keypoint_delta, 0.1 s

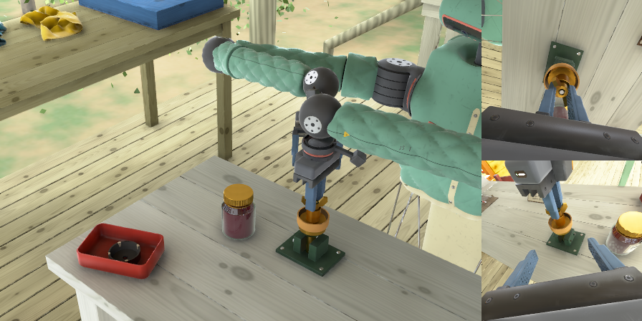R 175 734 1169, -11 56 -82, -99 0 13, 89. L 159 755 1040, 0 100 0, -61 0 -79, 20. Camera 902, 0 53 85, 100 0 0

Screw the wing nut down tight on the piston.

R500500500 L500500500484501480518501519
